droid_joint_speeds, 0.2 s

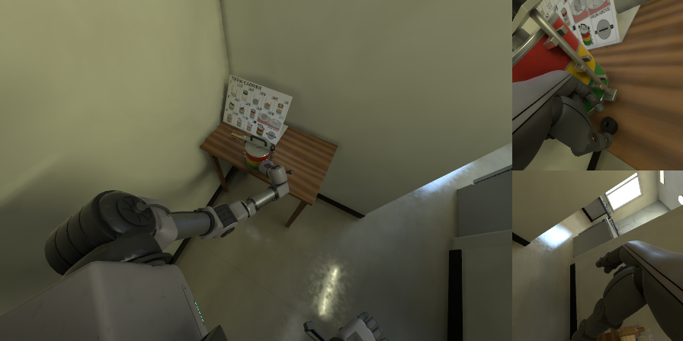R joints -29 12 132 159 54 -170, 362 -267 156, 25 -40 -88, 96 2 27, 96, tips 15 -12 123, 26 105 124, 5 106 125, -16 106 122, -40 102 103. L joints 19 3 56 -37 -68 87, 523 400 32, 1 3 -100, -26 -97 -3, 19, tips 15 -23 125, 23 -70 125, 5 -44 74, -11 -40 66, -27 -38 59. Torso joints 587. Base. Head 55 60. Camera 198 55 883, 28 41 -87, 82 -57 0

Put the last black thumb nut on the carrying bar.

[0.00, 0.01, 0.00, 0.00, 0.00, 0.01, 0.00, 0.000, 0.000, 0.000, 0.000, 0.000, 0.000, 0.000, 0.000, 0.000, 0.000, 0.000, 0.000, 0.000, 0.000, 0.000, 0.05, 0.00, -0.27, -0.06, 0.17, 0.14, 0.80, 0.000, 0.000, 0.000, 0.000, 0.000, 0.000, 0.000, 0.000, 0.000, 0.000, 0.000, 0.000, 0.000, 0.000, 0.000, 0.000, 0.000, 0.000, 0.00, 0.00, 0.00]
